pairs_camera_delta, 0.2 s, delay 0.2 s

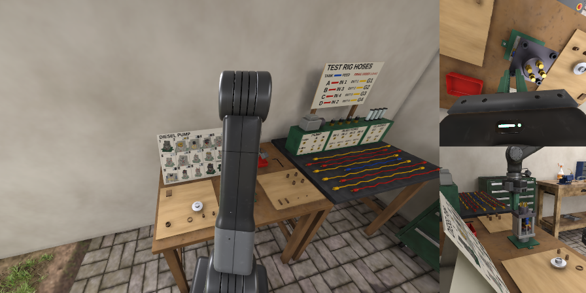R 145 120 794, 0 83 55, -77 35 -53, 12. Base. Camera 700, 0 -84 -55

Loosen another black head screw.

position x=-1 y=+1 z=+0 rotation rx=-0.1 ry=-42.1 rz=-27.6 grip=-12 | base forward=+0 left=+0 turn_left=+0.0
